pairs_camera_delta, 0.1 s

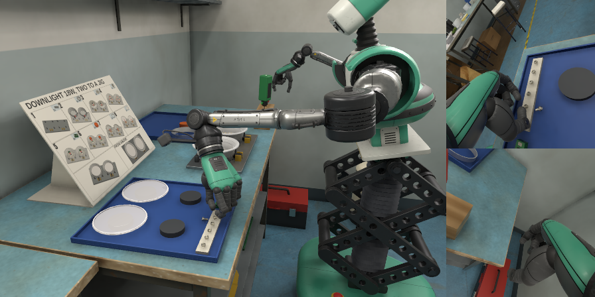R 293 -297 1682, -1 93 37, -92 -16 37, 35, tips 15 13 125, 15 81 125, 6 43 74, -10 40 66, -22 39 59. L -16 152 777, 0 93 36, -44 -32 84, 5, tips 17 -33 106, 18 -62 108, 6 -43 74, -10 -40 66, -22 -39 60. Base. Camera 1229, 0 -93 -36

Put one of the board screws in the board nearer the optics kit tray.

R: position x=+0 y=+0 z=+0 grip=+1 thumb thumb_x=+1 thumb_y=-1 thumb_z=+0 index index_x=+1 index_y=-1 index_z=+0 middle middle_x=+0 middle_y=+0 middle_z=+0 ring ring_x=+0 ring_y=+1 ring_z=-1 little little_x=+0 little_y=+0 little_z=+0 | L: position x=+0 y=+10 z=+3 rotation rx=+0.0 ry=+0.0 rz=+0.1 grip=+1 thumb thumb_x=+0 thumb_y=+0 thumb_z=+0 index index_x=+0 index_y=+0 index_z=+0 middle middle_x=+0 middle_y=+0 middle_z=-1 ring ring_x=+0 ring_y=+0 ring_z=+0 little little_x=+0 little_y=+0 little_z=+0
